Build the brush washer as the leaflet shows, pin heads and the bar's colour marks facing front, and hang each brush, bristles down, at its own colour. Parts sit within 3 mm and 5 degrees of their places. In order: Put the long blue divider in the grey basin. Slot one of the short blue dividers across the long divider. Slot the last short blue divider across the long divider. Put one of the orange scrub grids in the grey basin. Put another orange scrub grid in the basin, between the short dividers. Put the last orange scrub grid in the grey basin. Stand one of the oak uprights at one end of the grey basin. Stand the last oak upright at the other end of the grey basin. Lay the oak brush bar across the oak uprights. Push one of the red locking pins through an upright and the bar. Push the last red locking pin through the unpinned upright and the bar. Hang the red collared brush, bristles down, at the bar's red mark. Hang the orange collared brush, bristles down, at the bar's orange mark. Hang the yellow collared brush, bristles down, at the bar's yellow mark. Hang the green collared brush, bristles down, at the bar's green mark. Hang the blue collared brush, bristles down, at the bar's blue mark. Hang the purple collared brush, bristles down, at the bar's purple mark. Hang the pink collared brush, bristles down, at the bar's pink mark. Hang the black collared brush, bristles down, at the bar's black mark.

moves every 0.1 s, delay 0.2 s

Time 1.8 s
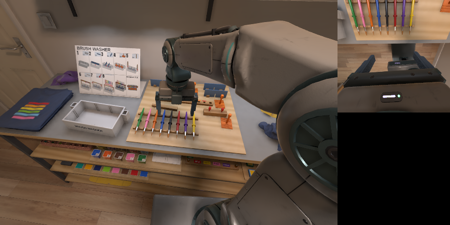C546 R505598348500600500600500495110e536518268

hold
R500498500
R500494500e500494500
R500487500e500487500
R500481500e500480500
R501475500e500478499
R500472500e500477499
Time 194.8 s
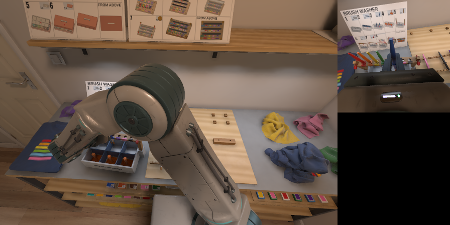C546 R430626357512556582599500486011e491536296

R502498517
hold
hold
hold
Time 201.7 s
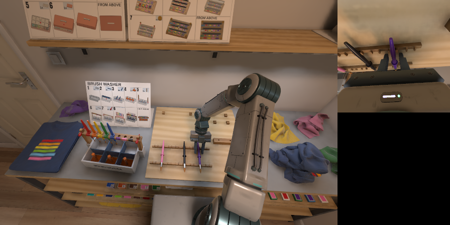C546 R542694359496587450600501494029e568570344

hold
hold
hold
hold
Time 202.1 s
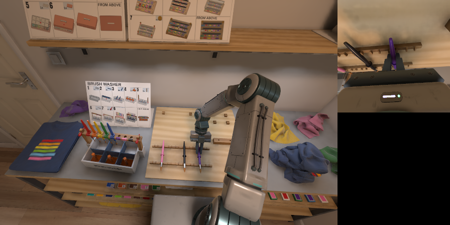C546 R542694359496587451600501494011e568570344

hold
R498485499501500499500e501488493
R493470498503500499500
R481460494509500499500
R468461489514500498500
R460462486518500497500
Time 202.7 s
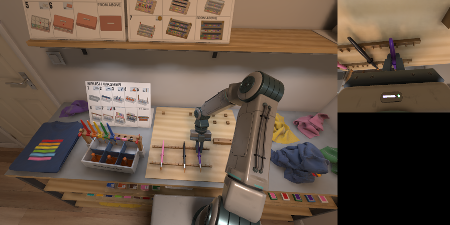C546 R541690359497587451600500494011e568566341

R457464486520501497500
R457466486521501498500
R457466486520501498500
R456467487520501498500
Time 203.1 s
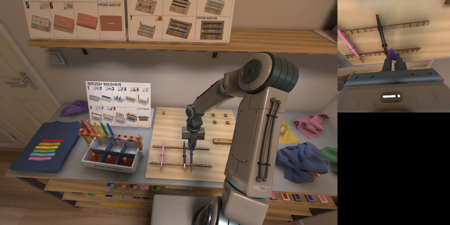C546 R527673354500596474600498493011e556545328

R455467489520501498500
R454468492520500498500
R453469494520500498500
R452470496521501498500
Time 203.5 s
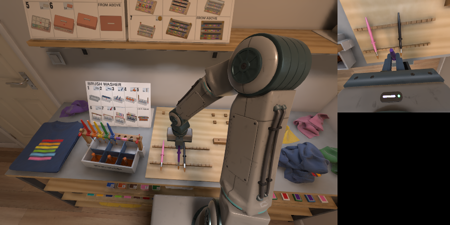C546 R509660349503600502600497491011e539529309

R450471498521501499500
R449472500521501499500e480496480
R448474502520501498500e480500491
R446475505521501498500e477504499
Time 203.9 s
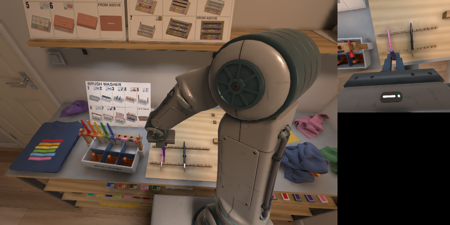C546 R490648347506595530599497489011e526523292

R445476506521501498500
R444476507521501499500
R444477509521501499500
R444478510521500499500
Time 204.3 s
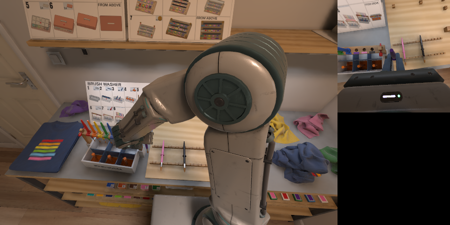C546 R469638348509583555599497488011e517524291

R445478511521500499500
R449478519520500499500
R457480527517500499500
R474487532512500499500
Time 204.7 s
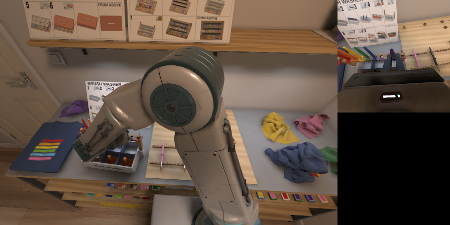C546 R446629352511564576599500486011e503530295

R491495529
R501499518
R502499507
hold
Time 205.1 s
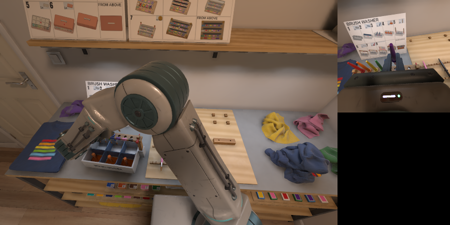C546 R434623362512550586599501486011e493537299

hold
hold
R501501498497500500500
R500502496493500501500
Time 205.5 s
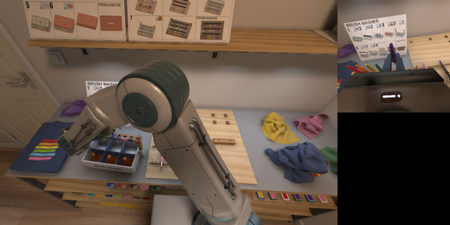C546 R434623364512550586599501486011e493537299

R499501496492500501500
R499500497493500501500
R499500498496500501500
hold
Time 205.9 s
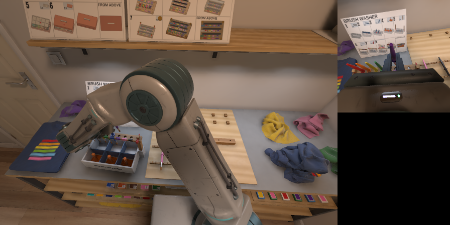C546 R434624363511557581599501486011e495536300

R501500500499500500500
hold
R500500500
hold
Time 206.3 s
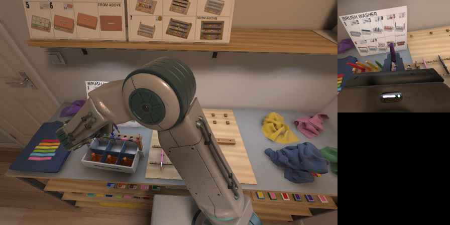C546 R434624363511560580599501486011e496535300

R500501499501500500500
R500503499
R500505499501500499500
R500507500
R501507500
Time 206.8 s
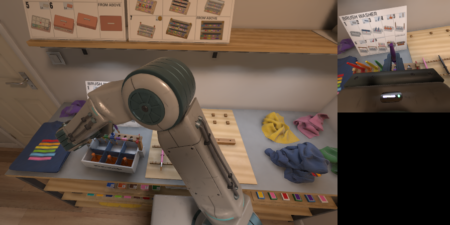C546 R434624362511559580599501486011e496536300

R501507500
R501509500
hold
hold
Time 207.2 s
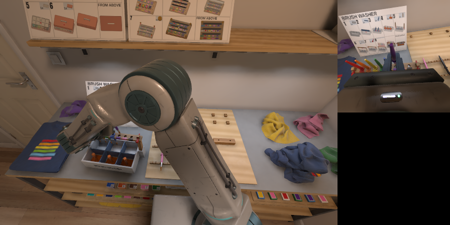C546 R434626362511557581599501486011e494537301

R500508501
hold
R500507501
R500500501
R500493502
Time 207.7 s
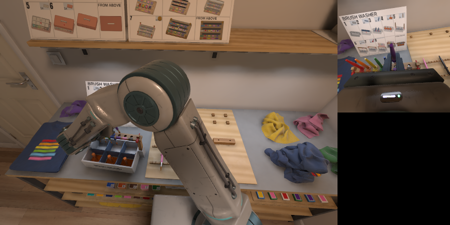C546 R434626362511557581599500486011e493537301

R501492502
R501494500
hold
hold
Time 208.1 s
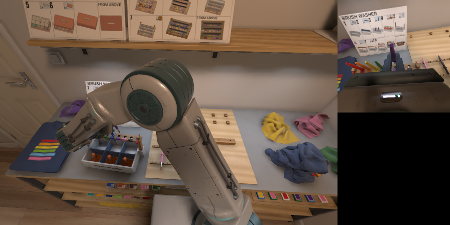C546 R434624362511559580599500486011e495536300

hold
R500502500499500500500
R500504499498500500500
R500506499
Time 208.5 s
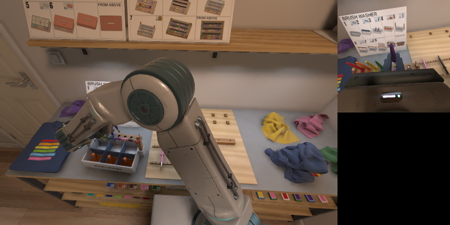C546 R434624362511559580599500486011e495536300

R500507499
R500508500
R500508500
R500509500
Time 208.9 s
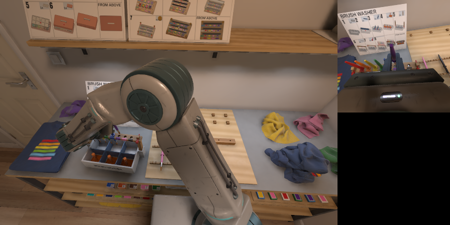C546 R434626362511560579599500486011e495536300

hold
hold
hold
R500499501
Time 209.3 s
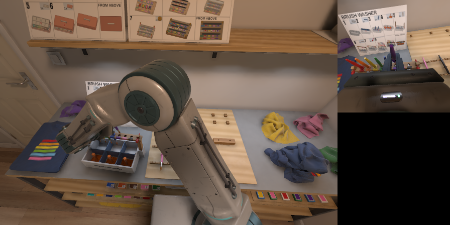C546 R433626362511558580599500486011e494537301

R500492501
R500491502
hold
hold
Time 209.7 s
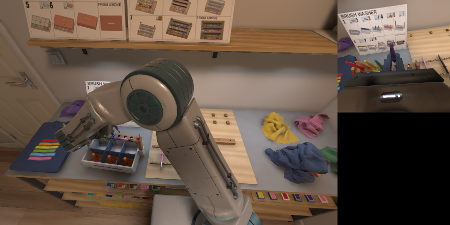C546 R434624362511560579599500486011e495536300

hold
hold
R501501500499500501500
R500502500498500501500
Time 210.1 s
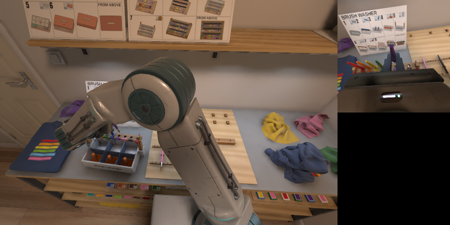C546 R434624362511560579599500486011e496535300

R500503501497500501500
R500503500497500500500
R501505500
R500507500
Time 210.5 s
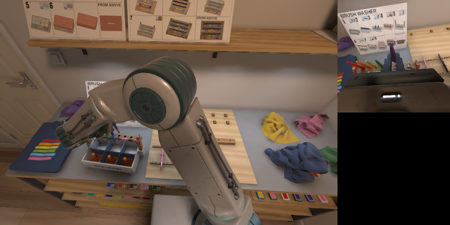C546 R434624362511563577599500486011e496535300

R500508500
R500509499
hold
R500509501
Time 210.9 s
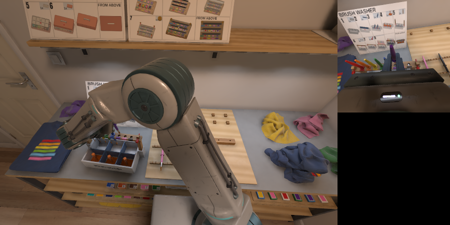C546 R434626362511562577599500486011e495536301

hold
hold
hold
R501500502
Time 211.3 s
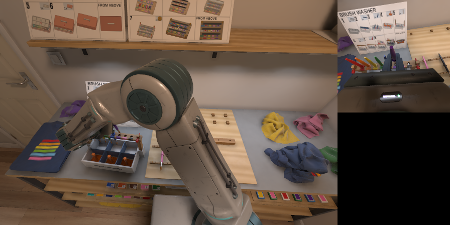C546 R433626362511562578599500486011e495536301

R501492502
R501491502
hold
hold
R499500500
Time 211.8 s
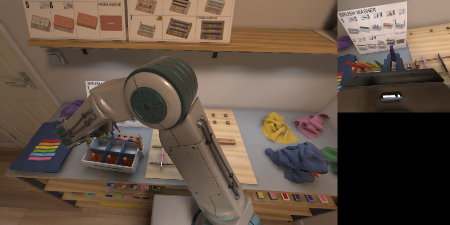C546 R434624362511563577599500486011e497535300

hold
hold
R500499500497500501500
R500499501494500501500
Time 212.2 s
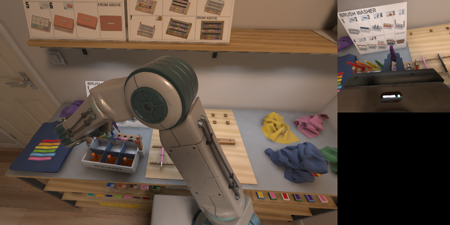C546 R434624362511563577599500486011e497535300

R501498502492500502500
R501498502491500502500
R500498501492500502500
R500499500494500501500
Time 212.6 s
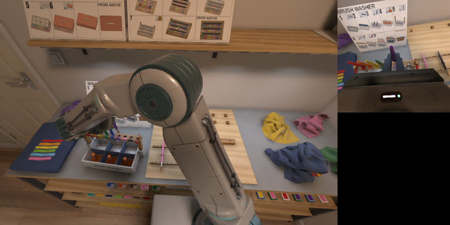C546 R434623362510568572599500486011e499534301

R500500500
hold
hold
R501502500
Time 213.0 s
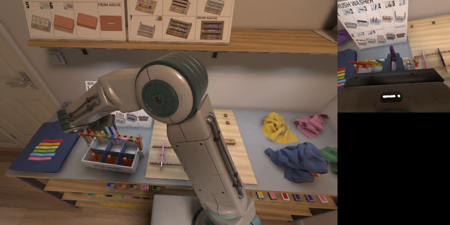C546 R434623363509574566599501486011e501534302

R501504500
R501506500
R501507500
R501508500
R500507500
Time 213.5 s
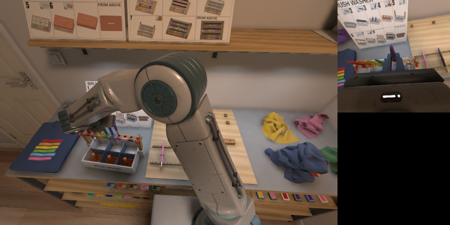C546 R434624363509574566599501486011e500534302

R500504500
R500502500
hold
hold
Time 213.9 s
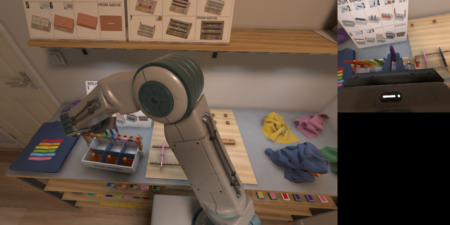C546 R434627363509574566599501486011e499535303

R500508500
R500517500
R500523500
R500523500
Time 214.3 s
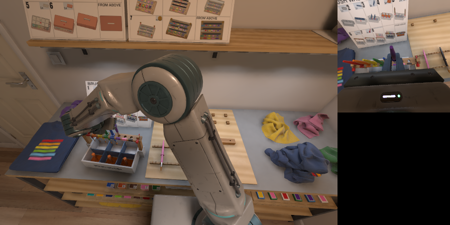C546 R434629363509574566599501486011e499535303

R501523499e493509510
R501523500
R500523500
R499522500
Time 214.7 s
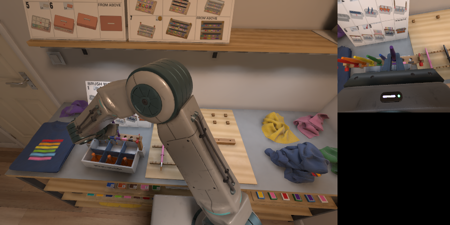C546 R434637363509574566599501486011e495539306

R500520499
R501516500
R501510500
hold
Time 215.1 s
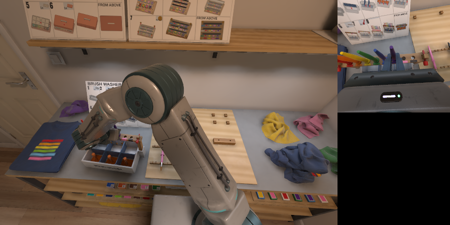C546 R434647363509574566599501486011e492543309

hold
hold
R500500500499500500515
hold
hold
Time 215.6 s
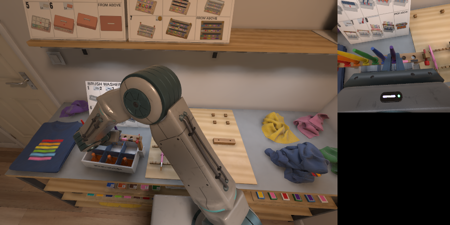C546 R434648363509574566599501486011e491544310

hold
hold
hold
R499489490
R501479481499500501500
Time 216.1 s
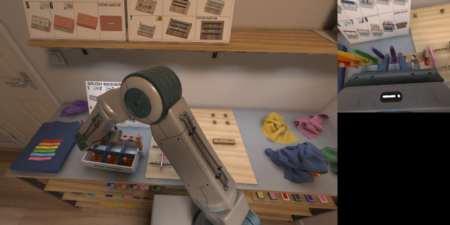C546 R434649363509575566599501486026e491544310

R513478476493499501500
R528487481486499501500
R539496487481499501500
R541501491480500501500
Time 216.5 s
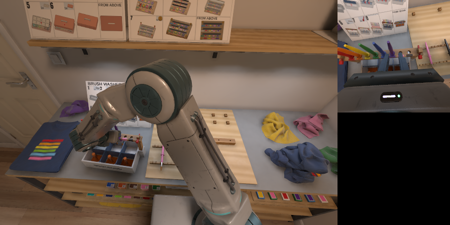C546 R435643357508577564599501486026e495539306

R542504492480500501500
R541506494480499502500
R540507496479499502500
R537508498479499502500e535500516
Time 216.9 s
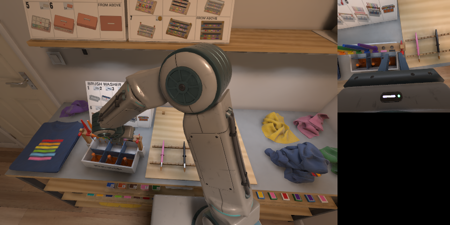C546 R453642352506592539599499487026e510532305

R535510501480499502500e533505523
R533512504480499502500
R531513506480499502500
R528515509480499502500
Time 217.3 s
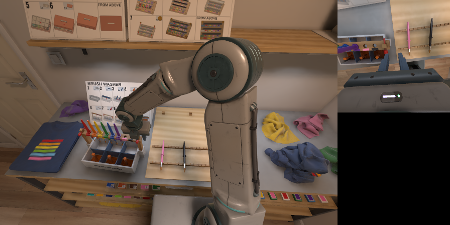C546 R467646351503599513599499490026e524531310

R525517512480499502500
R524518514480499502503
R522519516480499502500
R521522517480499502500
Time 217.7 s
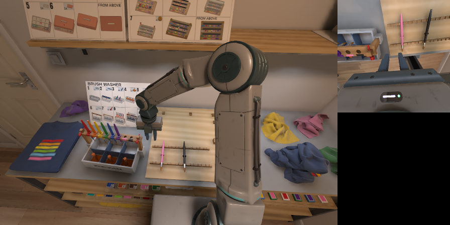C546 R478652356500599485600499491028e535538323

R520529517481499502500
R519538516483500502500e514552539
R514546512487500501500e509551534
R509549507492500501500
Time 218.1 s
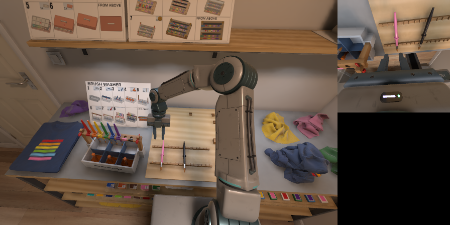C546 R486661362497591459600500493029e543554339

R503542503
R501531501
R500516500
R500506499500500500500
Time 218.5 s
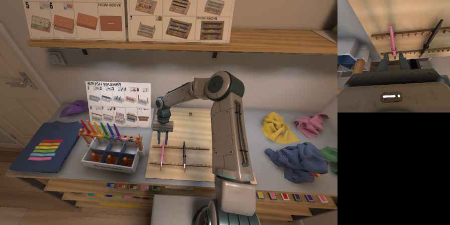C546 R490679365496587450600500493029e545572350

hold
hold
R500509498
R500518495
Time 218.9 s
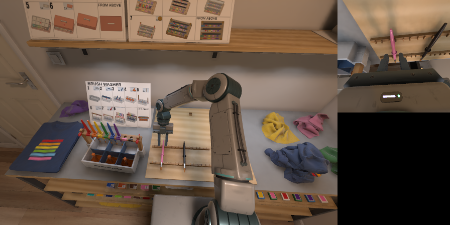C546 R490682365496587450600500493029e544574352

R500523493
R500521494
R500518495
R500515496
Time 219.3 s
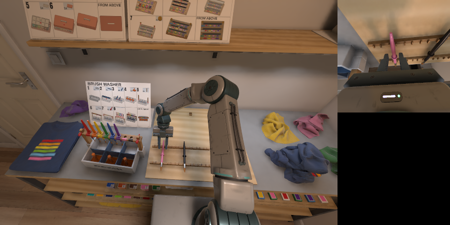C546 R489689363496586450600500493029e543577353

R500509498
hold
hold
R500500500500500500471
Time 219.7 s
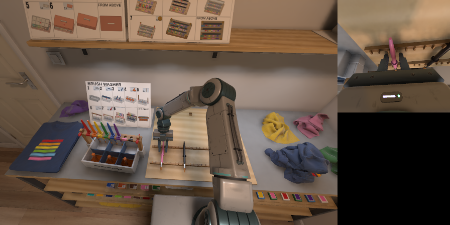C546 R489694362496587450600500493029e542581354

hold
hold
hold
hold
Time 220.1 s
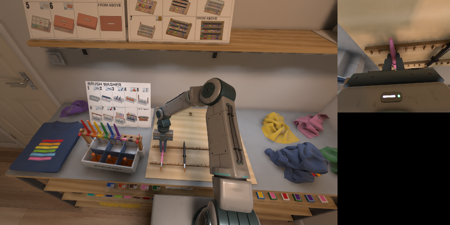C546 R489694362496587450600500493011e542581354

hold
R499484499502500500500e504488495
R498470497504500500500
R494462492510500499500
R490466487515500498500
R486469486519500497500
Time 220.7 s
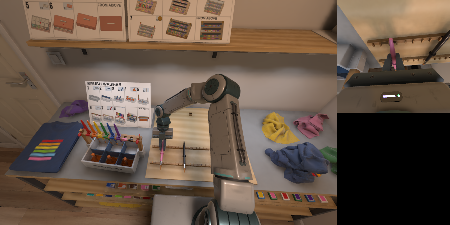C546 R489686361496589454600501493011e543576352

R486472486520501497500
R487474486520501497500
R487474486520501498500
R485474487520500498500
